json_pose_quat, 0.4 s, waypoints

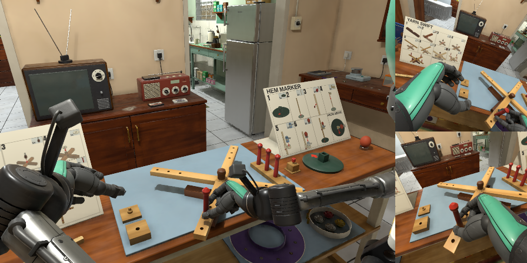R 397 42 114, 62 38 -68, 56 -82 5, 11, tips 15 28 125, 15 66 126, 7 43 72, -10 41 64, -22 39 58. L 443 263 284, 7 -79 -62, -100 -9 0, 48, tips 15 -15 124, 21 -78 125, 4 -78 125, -12 -79 122, -27 -81 109. Base. Camera 62 443 552, 61 -68 -40, -75 -66 -2
{"right": {"position": [0.397, 0.042, 0.114], "rotation": [0.095, -0.873, -0.280, -0.388], "gripper": 0.011, "thumb": [0.015, 0.028, 0.125], "index": [0.015, 0.066, 0.126], "middle": [0.007, 0.043, 0.072], "ring": [-0.010, 0.041, 0.064], "little": [-0.022, 0.039, 0.058]}, "left": {"position": [0.443, 0.263, 0.284], "rotation": [0.298, 0.663, -0.606, 0.322], "gripper": 0.048, "thumb": [0.015, -0.015, 0.124], "index": [0.021, -0.078, 0.125], "middle": [0.004, -0.078, 0.125], "ring": [-0.012, -0.079, 0.122], "little": [-0.027, -0.081, 0.109]}, "base": [0.000, 0.000, 0.000]}

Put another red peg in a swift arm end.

{"right": {"position": [0.388, 0.036, 0.130], "gripper": 0.014, "thumb": [0.015, 0.026, 0.124], "index": [0.015, 0.068, 0.126], "middle": [0.006, 0.043, 0.074], "ring": [-0.010, 0.040, 0.066], "little": [-0.021, 0.040, 0.059]}, "left": {"ring": [-0.012, -0.078, 0.122]}}
